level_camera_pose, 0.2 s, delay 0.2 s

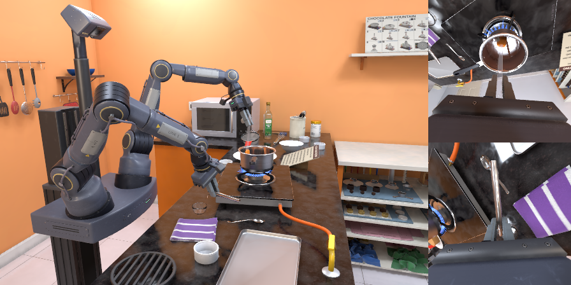R -6 455 1091, 27 91 32, -59 42 -69, 12. L 154 254 1398, 37 88 -29, 63 -1 78, 11. Base. Camera 1430, 0 24 97, 100 1 0
R499614523527591532441542431012 L539564599537588471563499578011 B500500500

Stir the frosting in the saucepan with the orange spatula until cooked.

R499614523528591532441542431000 L550564585536589471563499578000
